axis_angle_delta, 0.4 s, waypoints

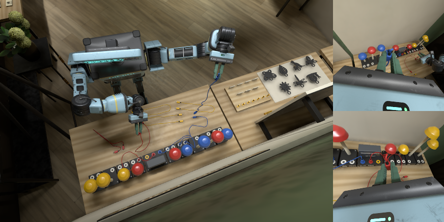R 546 33 1058, 80 -17 -57, 11 -90 42, 13. L 438 498 1392, 78 -34 -53, -40 -92 0, 13. Base. Camera 848 85 2208, -33 13 -94, 24 97 5

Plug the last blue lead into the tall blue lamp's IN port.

right position: 2.8 -1.8 -11.7; rotation: 0.92 0.20 0.34 1.4; gripper: 0.0
left position: 0.1 -0.1 0.1; gripper: 0.0
base: 0.0 0.0 0.0
